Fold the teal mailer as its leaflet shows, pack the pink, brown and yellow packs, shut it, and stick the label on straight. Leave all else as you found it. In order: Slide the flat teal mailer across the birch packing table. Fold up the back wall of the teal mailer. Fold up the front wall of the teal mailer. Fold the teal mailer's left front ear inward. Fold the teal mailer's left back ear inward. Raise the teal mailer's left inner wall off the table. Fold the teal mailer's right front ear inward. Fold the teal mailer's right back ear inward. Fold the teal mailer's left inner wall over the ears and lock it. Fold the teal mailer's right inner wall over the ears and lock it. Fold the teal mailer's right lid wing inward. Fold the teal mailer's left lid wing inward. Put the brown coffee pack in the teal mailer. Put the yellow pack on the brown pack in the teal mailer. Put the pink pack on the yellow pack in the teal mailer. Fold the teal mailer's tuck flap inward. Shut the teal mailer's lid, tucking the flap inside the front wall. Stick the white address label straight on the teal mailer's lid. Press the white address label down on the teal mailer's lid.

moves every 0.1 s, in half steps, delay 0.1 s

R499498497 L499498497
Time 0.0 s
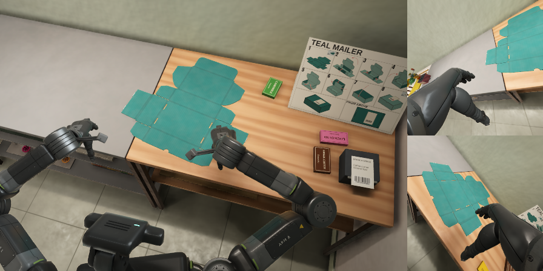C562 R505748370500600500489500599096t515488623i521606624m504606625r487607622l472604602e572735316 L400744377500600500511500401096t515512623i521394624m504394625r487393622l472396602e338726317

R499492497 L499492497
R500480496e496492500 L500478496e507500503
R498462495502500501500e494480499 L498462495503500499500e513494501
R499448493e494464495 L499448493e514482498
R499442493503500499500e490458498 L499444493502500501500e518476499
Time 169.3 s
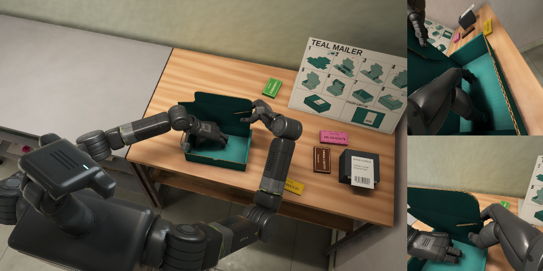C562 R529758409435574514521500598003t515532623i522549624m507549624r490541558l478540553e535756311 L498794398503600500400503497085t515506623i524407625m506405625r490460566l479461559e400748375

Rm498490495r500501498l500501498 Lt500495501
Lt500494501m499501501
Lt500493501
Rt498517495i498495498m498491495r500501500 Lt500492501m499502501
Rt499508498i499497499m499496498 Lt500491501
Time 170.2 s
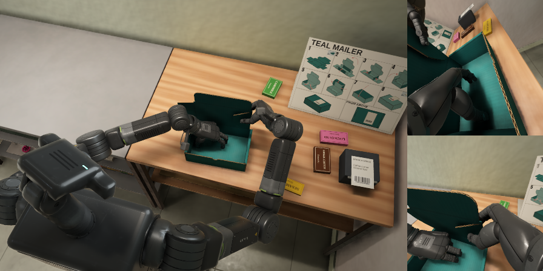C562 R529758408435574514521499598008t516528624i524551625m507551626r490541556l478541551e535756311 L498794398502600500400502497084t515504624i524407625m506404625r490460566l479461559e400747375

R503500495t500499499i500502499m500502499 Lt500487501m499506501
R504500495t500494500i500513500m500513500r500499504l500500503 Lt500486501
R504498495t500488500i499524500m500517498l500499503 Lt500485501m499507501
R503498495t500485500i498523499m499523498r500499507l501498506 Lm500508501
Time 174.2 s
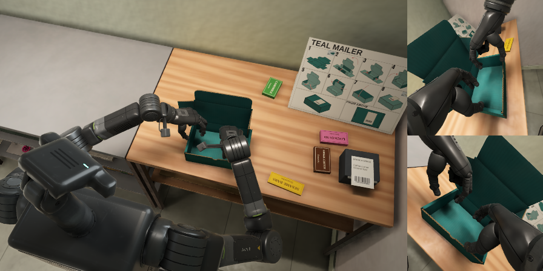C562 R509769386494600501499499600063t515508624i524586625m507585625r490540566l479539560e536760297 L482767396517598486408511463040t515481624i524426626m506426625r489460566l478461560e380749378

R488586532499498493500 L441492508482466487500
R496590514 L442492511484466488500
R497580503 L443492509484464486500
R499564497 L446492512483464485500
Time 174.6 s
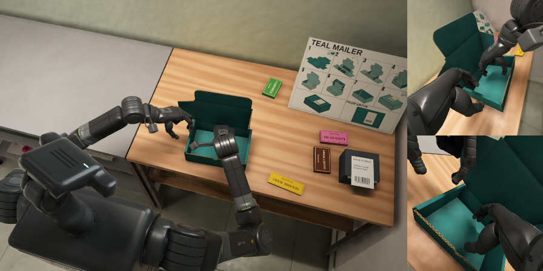C562 R506784393500600500497500600063t515508624i524586625m507585625r490540566l479539560e530764299 L472765398529594481420513442040t515481624i524426626m506426625r490460566l478461560e368754374

R499548497 L453494516483464485500
R500536500 L462496524482464487500
R498530499 L470498528482464487500
R499526497 L474500532482464487500
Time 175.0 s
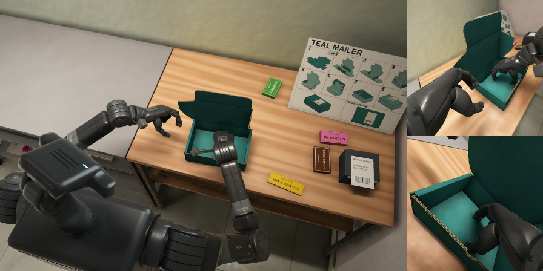C562 R506794393500600501497499600064t515507624i524586625m507585625r490540566l479539560e528766296 L463764401543588479437512423040t515481624i524426626m506426625r490460566l478461560e360758368

Rt500503501 L480502535484466486500
R500526496m500502501 L482502538484466486500
L482502538482464487500
Rt500504501 L483504536482464487500
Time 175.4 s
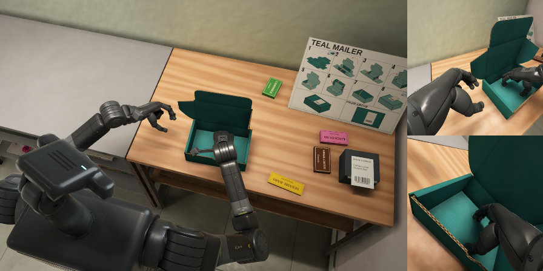C562 R506794393500600501497499600064t515506624i524585625m506584625r490540566l479539560e528766296 L459764407556581481458508410040t515481624i524426626m506426625r490460566l478461560e358762363

Rm500503501 L485502533484468488500
L490502522491478491500
Rt500505500
Rm500504501
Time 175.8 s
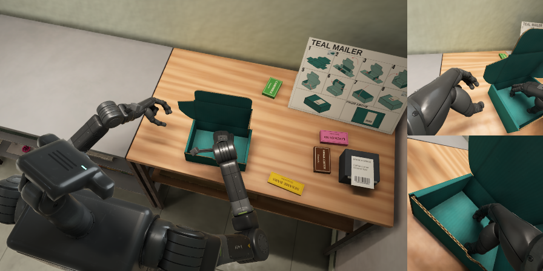C562 R506794393500600501497499600064t515506625i523586625m506584625r490540566l479539560e528766297 L456764413565574485478500402040t515481624i524426626m506426625r490460566l478461560e359765359

hold
Rt501506500i501500500
hold
L503500503
Rm500504501 L506502505
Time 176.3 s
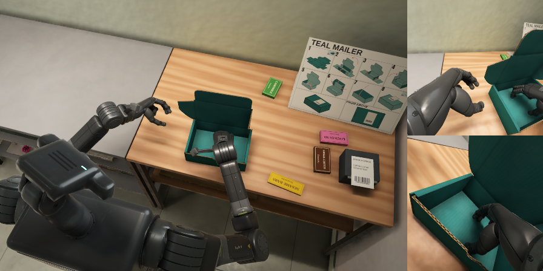C562 R506794393500600501497499600064t515507624i524586625m506585625r490540566l479539560e528766296 L456764413566574486479500402040t515481624i524426626m506426625r490460566l478461560e359765359

Rt501506501i500499500 L506502507
Rt501507501
Rm500504501
L503500503
hold
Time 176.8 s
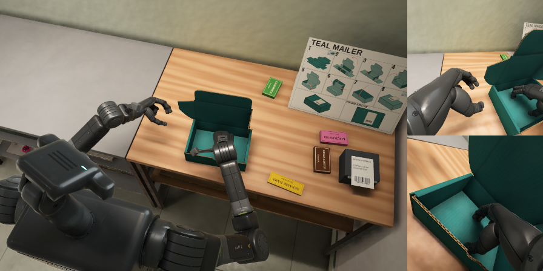C562 R506794393500600501497500600064t515507624i524586625m506585625r490540566l479539560e528766296 L456764414566574486479500402040t515481624i524426626m506426625r490460566l478461560e359765359

Rt501507500i499499500 L506500516
Rm500505501 L514500555
L523498592
Rt501507500 L533498606
L539500593
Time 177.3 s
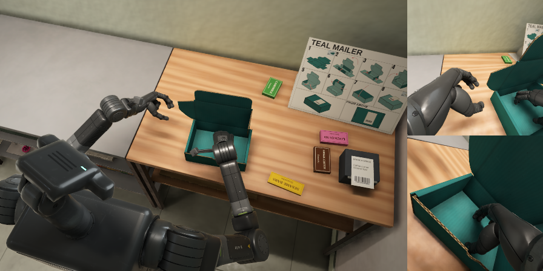C562 R506794393501600501497499600063t515507624i523585625m506586625r490540566l479539560e528766296 L458764422566574486479500402040t515481624i524426626m506426625r490460566l478461560e363763364

L548502564
Rt501508501m501505501 L550502534
L548502505500498500500
L540502481
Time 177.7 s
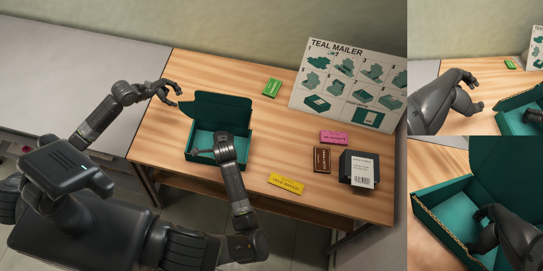C562 R506794393500600501497499600063t515507624i523585625m506585625r490540566l479539560e528766296 L466764435566574485478500402040t515481624i524426626m506426625r490460566l478461560e373758371

Rt501509500 L526502463
L515502454
Ri500501500 L506500448e489516482
L504500444
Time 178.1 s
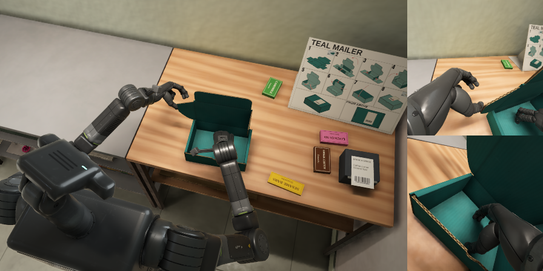C562 R506794393500600500497500600063t515507625i523585625m507586625r490540566l479539560e528766296 L472764429566574486479500402039t515480624i524426626m506426625r490460566l478461560e376760369

Ri501501500 L506496445
L513494449
Rt501509500 L526488459t501504501e505500503
Rm500504501 L538484471t501505501e509484519
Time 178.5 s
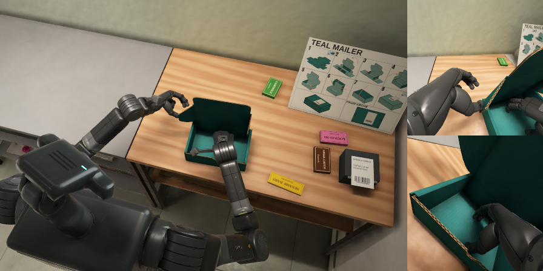C562 R506794393500600501497500600063t515508624i524586625m507586625r490540566l479539560e528766296 L473763419566574487479500402036t514477624i524426626m506426625r490460566l478461560e375763365

L549482485t502506501e515470534
Rt501509500 L554482492e529468533
L558482498t503505501e542474524
L553486500e544484514
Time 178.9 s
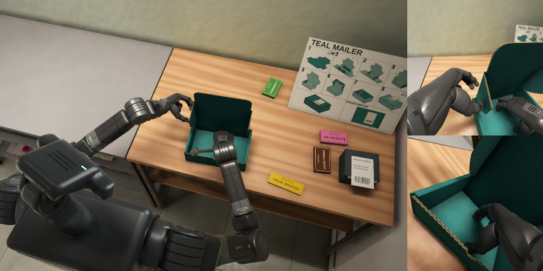C562 R506794393501600501497499600064t515508624i524586625m506586625r490540566l479539560e528766296 L481760414566574486479500402040t513481624i524426626m506426625r490460566l478461560e378759370

Rt501510500 L537492502t504502500
Ri499500500 Lt505501500
Lt505500500
Lt506500500
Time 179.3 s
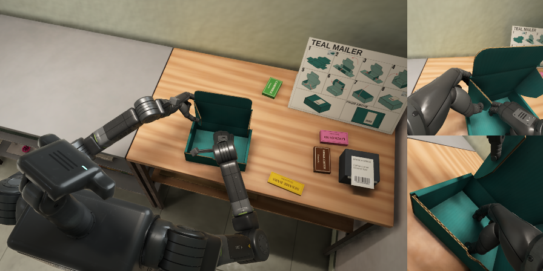C562 R506794393500600501497499600064t515508624i524586625m506586625r490540566l479539560e528766296 L488758414565574486479500402041t513482625i524426626m506426625r490460566l478461560e384756372

Ri500499500 Lt505500500i500502500m500501500
Rm500504502 L502500505t502500500i500505500m500505500
L504500506t501500500i500505500
L505500509i500506500m500505500
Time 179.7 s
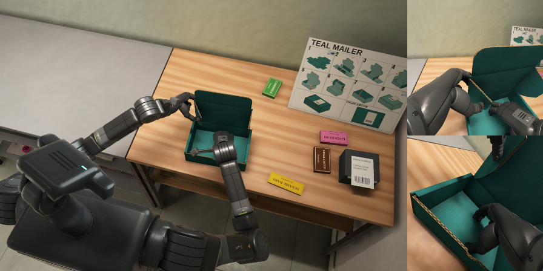C562 R506794393500600501497499600063t515508624i523586625m506586625r490540566l479539560e528766296 L488758414566574486479500402039t514482624i524428626m506427625r490460566l478461560e384756371

L505500509i500506500m500505500
Rm500503501 L507502510i500506500m500505500
L507502510i500500499m500505500
Rt502511500 L507502508i500498500m500505500
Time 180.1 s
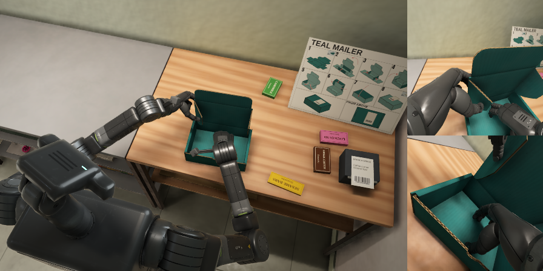C562 R506794393501600501497499600063t515508624i524585625m506586626r490540566l479539560e528766296 L488758415566574486479500402034t513483624i524434626m506434625r490460566l478461560e384756372

L507500508t502496500i500502500m500501500
L507502508t502484497i499509498m500505497r500500498l500500498
L507502508t503472493i498515496m500510495r500500497l501500497
L507502508t504468491i498515495m500513494
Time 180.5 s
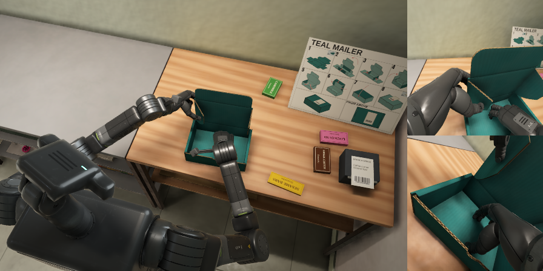C562 R506794393501600501497499600063t515508624i524585625m506586625r490540566l479539560e528766296 L489758416566574486479500402030t514481624i524436625m506437625r490460566l478461559e385755372

L507500508t502480494i498510496m500509496r500500497l501499497
Lt499491498i499509498m500508498r500500497
Li499507499m500507499l500500498
L500498504t499492498i499508498r500500497l500500498
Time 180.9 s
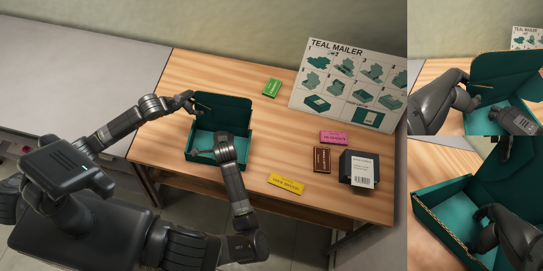C562 R506794393500600501497499600063t515508624i524585625m506586625r490540566l479539560e528766296 L491759417565574486479500402003t516464621i522446623m506445621r491460562l479460556e386755372

Lt499487495i499508497m499507497l500500498
Lt500483494i499508497m499507497r500500497l500499498
Lt499487495i499506498m499505498r499499498l500499498
Lt499486496i498508498m500507498r499499498l500499498
Lt499490497i499505498m500505498l500500499
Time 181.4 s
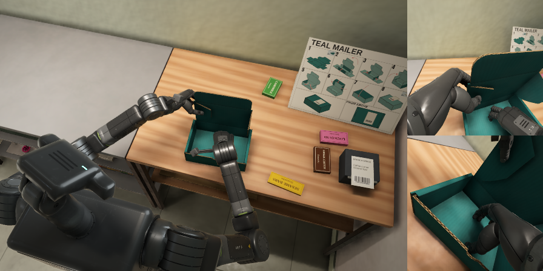C562 R506794393501600501497499600063t515508624i524585625m506586625r490540566l479539560e528766296 L490758417566574486479500402002t515465622i523448624m505447623r490460558l479459552e386755372

Rt501512500 L500502500t500498499i500501499m500501499r501501501l500500501
L499502497t500500499i501499499m500499499
L497502497t500501500i500498500m500498500
L495500497t500502500i500498500m500498500
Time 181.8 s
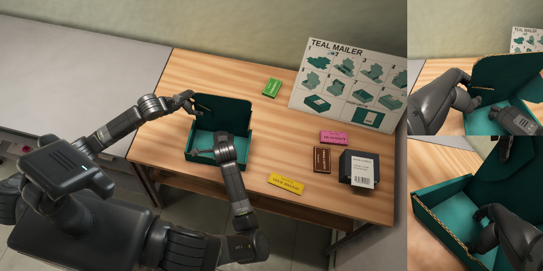C562 R506794393501600501497499600063t515508624i524585625m506586625r490540566l479539560e528766296 L490758416566574486479500402006t515467623i523447624m506446623r491460558l478459553e386755372

Rm500502501 L495500497t500501500i500498500m500498500
L496502500t500506500i500490500m500491500r500500502l500501501
L496502500t500513501i501486500m500484500r499500503
L496500500t501515501i501482500m500481500l501502503
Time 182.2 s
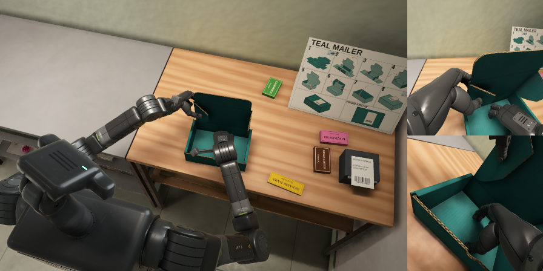C562 R506794393500600501497499600063t515508624i524585625m506586625r490540566l479539560e528766296 L489758415566574486479500402019t514472623i524439624m506438624r491461559l478460553e385756372

L496502498t501514501i500489501m500489501r499500502l501502503
L492502498t501510500i499496501m500497501r500500502l501502503
L478502499t501506500m500502501r500500502l500500502
L464500501t501503500r500500502l500500502
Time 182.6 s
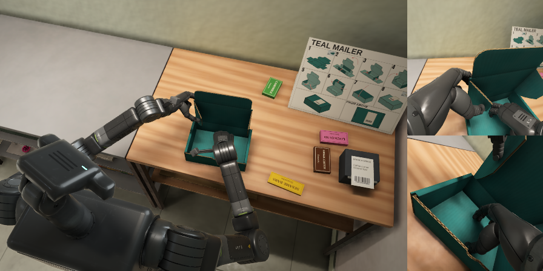C562 R506794393500600501497499600063t515508624i524585625m506586625r490540566l479539560e528766296 L488758414566574486479500402048t515488624i524425625m506424625r490461563l479462557e384756371

L456500504t501498500r500500502
L455500508t500494500
L457500513t500493500r500499501l500499501
Rm500501501 L463500514t500493500r500499501
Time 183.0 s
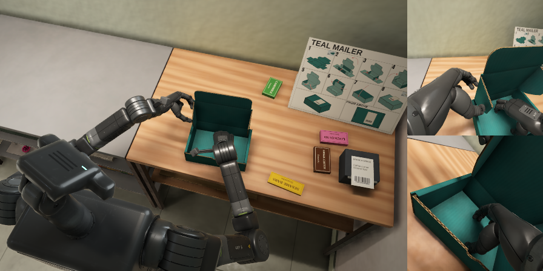C562 R506794393500600501497499600063t515508624i524585625m506586625r490540566l479539560e528766296 L479758414566574486479500402045t515486624i523426625m506426625r490461565l479462558e377758371

L477500511
Lr500500501l500500501
hold
Rt502513501
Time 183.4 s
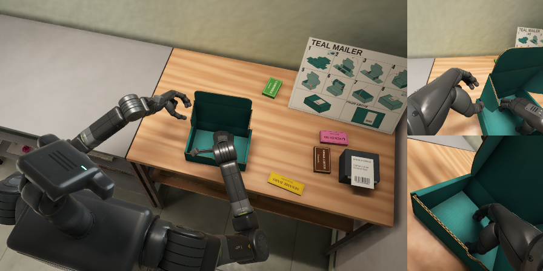C562 R506794393501600501497499600063t515508624i524585625m506586625r490540566l479539560e528766296 L475758416566574486479500402040t515481624i523426625m506426625r490460566l478461560e373758371

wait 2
Rt502512500
Rt501505500i500499500m500499500 L500502504
Ri500497500m500497499r500500499l500501499
Rt500509499i500495500m500495499r500500497l500500497
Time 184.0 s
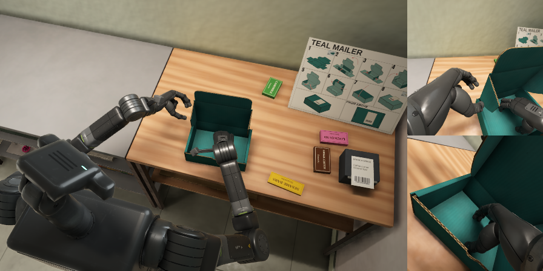C562 R506794393500600500497500600063t515508625i524585625m506586625r490540566l479539560e528766296 L475758416566574486479500402039t515481624i523426625m506426625r490460566l478461560e373758371

Rm500495499l501500497
Rt500509500i500497500m500497500r500500497l501500497
Rt500507500i500499500m500501500r500500497l501501497
R500512496t500506500i500500501m500503501 L487500499501508507500
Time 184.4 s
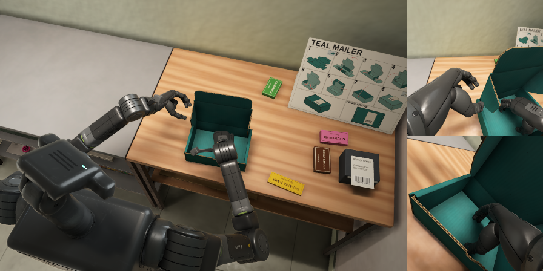C562 R506794393500600501497500600061t515507624i523583625m506581624r491540563l479539557e528766297 L475758416566574486479500402039t515481624i523426625m506426625r490460566l478461560e373758371

R500492496t500505500r499501498l500501499 L467500491504520515500
R499466497t500503500r499501500 L451498486508528521500
R498440499t500499500i500500499m500501500r500500504l500500504 L445498481509530524500
R500418496502500501500t500497500i500502499m500502500r500500504l500500503 L457496482507524519500e461470517
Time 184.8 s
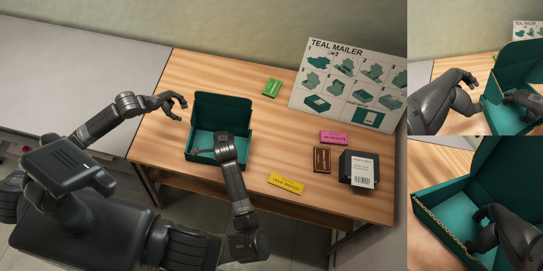C562 R506793393500600500497500600058t515511624i523584626m506583625r490541560l479540554e529766297 L470758415558579482469500405039t515481624i523426625m506426625r490460566l478461560e368755373

R503412488501502503500l500500503
R509404480498506508500r500500502l500500502
R513402471499510513500r500500502
R510426474499510511500l500499501
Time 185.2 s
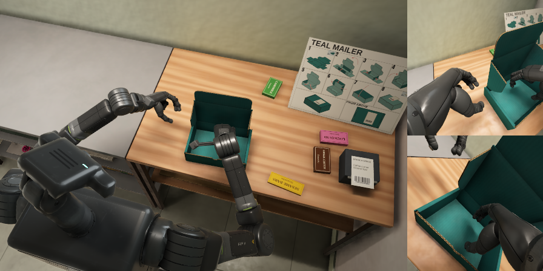C562 R507776391498600501499499600062t515508624i524585625m506585625r490541565l479540558e532762300 L464758412549584479460500409039t515481624i523426625m506426625r490460566l478461560e363751375

R505462485 L498498499
hold
hold
hold
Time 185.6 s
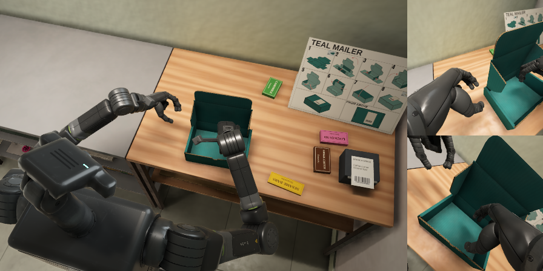C562 R508767388493600501503500600063t515508624i524586625m506585625r490540566l479539559e534760301 L465758412549584478460500409039t515481624i523426625m506426625r490460566l478461560e363751375

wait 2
R497498497 L497498497
L496496494
hold
R499496497
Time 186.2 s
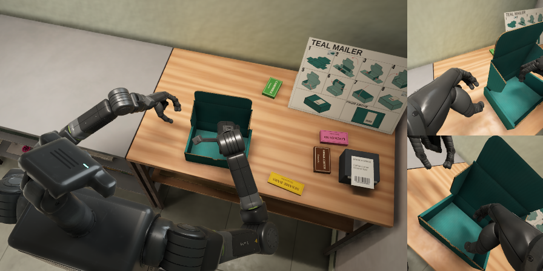C562 R508767388493600501503500600063t515508624i524586625m506585625r490540566l479539559e534760301 L464758412549584478460500409039t515481624i523426625m506426625r490460566l478461560e363751375

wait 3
Lt499501501i500498501
Lt499508502i500489502m500494501r500500503l501501501
Lt499520502i499482502m500483502r499500525l501502516
Lt501524500i498474499m499478502r496469552l499488540
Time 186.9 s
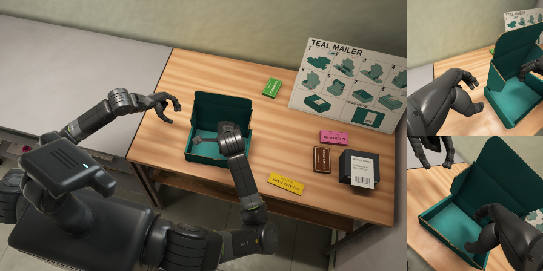C562 R508767388493600501503500600063t515508624i524586625m506585625r490540566l479539559e534760301 L464758412549584478460500409044t515483625i523422627m506425625r490460567l479461560e363751375

Lt501523497m498478500r496440550l493456546
Li498487497m498483498r498441528l492435525
Ll495451504
Lr501485498l499475493
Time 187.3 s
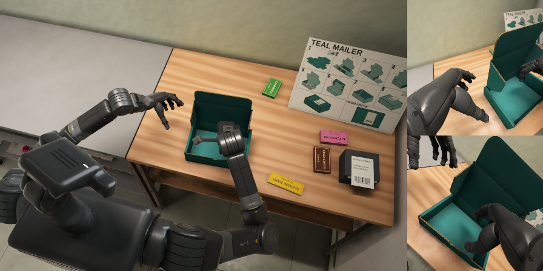C562 R508767388493600501503500600063t515508624i524586625m506585625r490540566l479539559e534760301 L464758412549584478460500409096t515510624i521397625m504399627r486410624l473423610e363751375

Lr501491499l500491496
Rt500499500i500501500m500501500 Lr500494499
Rt500495500i500507501m500504500r500499505l500500502
Rt500487500i498511501m499511500r499502528l502496514
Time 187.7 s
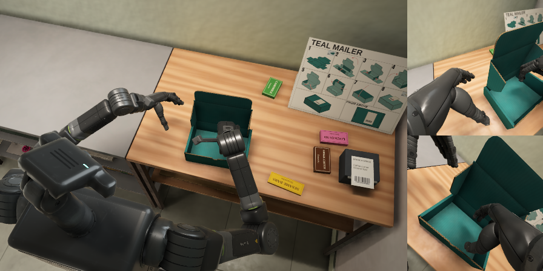C562 R508767388493600501503500600063t515508624i524586625m506585625r490540566l479539559e534760301 L464758412549584478460500409096t515512623i521394624m504394625r488394622l472396603e363751375

Rt500483499i498516499m498517500r497530551l499512540
Rt500485499i498510499m498516500r496563548l494546546
Ri499506499r498563526l492567526
Ri499504499r500534505l492553503
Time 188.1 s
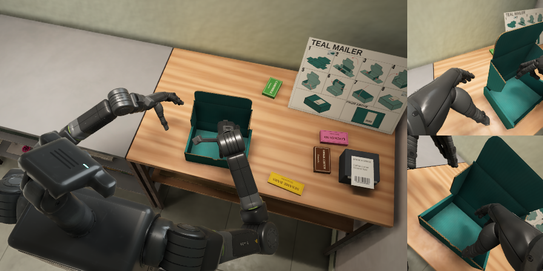C562 R508767388493600501503500600096t515491624i522602625m505602626r487567618l478550600e534760301 L464758412549584478460500409096t515512623i521394624m504394625r487393621l472396602e363751375

Rm500502500r501514498l498525493
Rl500507496
R507498479500510500500
R521498450498524499500
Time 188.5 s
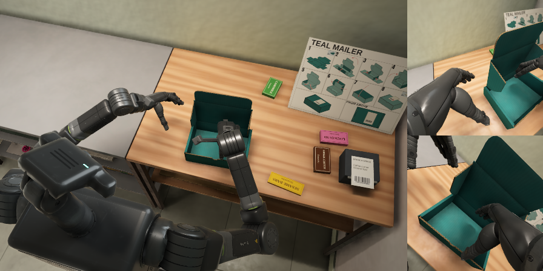C562 R508767388493600501503500600096t515488623i521606624m504606626r487606622l471603603e534760301 L464758412549584478460500409096t515512623i521394624m504394625r487393621l472396602e363751375

R537498434498538499500
R549498432498542499500l501499501
R562498447498542499500
R572498463497542497500l501500500
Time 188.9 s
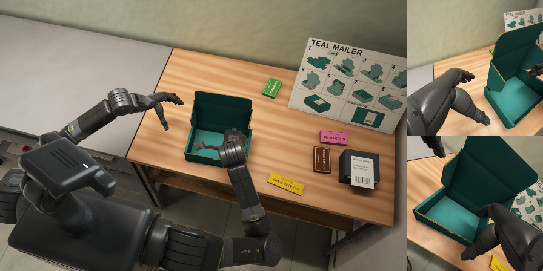C562 R514767377494600501524500597096t515488623i521606624m504607626r487607622l472604602e536761292 L464758412549584478460500409096t515512623i521394624m504394625r487393621l472396602e363751375

R581498473497542497500l500501500
R584500480498542499500
R586500487498542499500
R587500494498542499500
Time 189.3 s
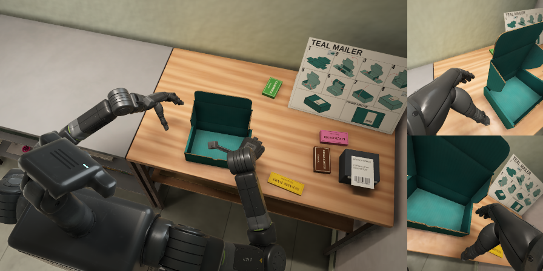C562 R529767372495600502549501587096t515488623i521606624m504607626r487607622l472604602e538760285 L464758412549584478460500409096t515512623i521394624m504394625r487393621l472396602e363751375

R587500503499542497500
R587502512499542497500
R587504516497542497500
R584504519497540497500
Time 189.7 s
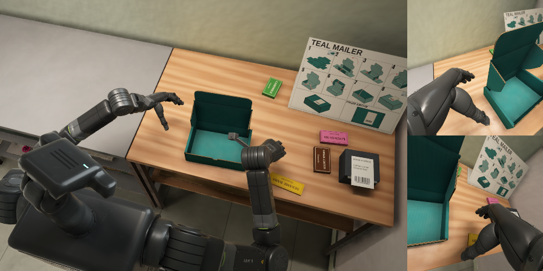C562 R547768372496600502572502570096t515488623i521606624m504607626r487607622l472604602e539759286 L464758412549584479460500409096t515512623i521394624m504394625r487393621l472396602e363751375

R586504518499542497500
R584502519499542497500
R585502517499542497500
R584502519499542497500
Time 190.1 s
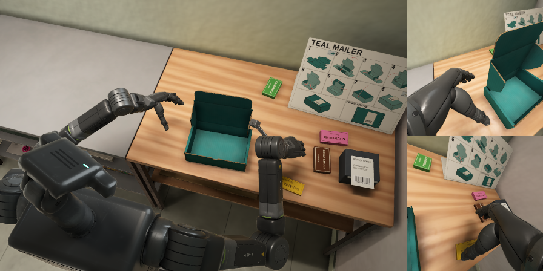C562 R564769375497600502588502547096t515488623i521606624m504607626r487607622l472604602e540757293 L464758412549584479460500409096t515512623i521394624m504394625r487393621l472396602e363751375

R586504520499542497500
R586502520499542497500
R586502518499542497500
R585502517499540497500
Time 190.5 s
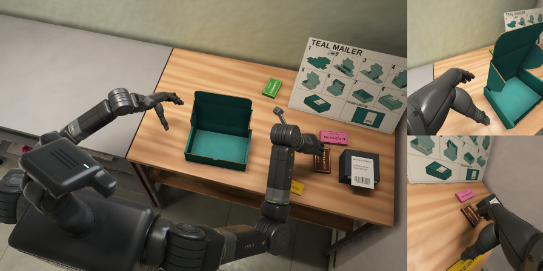C562 R581770379498600501598501521096t515488623i521606624m504607626r487607622l472604602e541753303 L464758412549584479460500409096t515512623i521394624m504394625r487393621l472396602e363751375

R584502519499540497500
R586502520499542497500
R566502515499532497500
hold
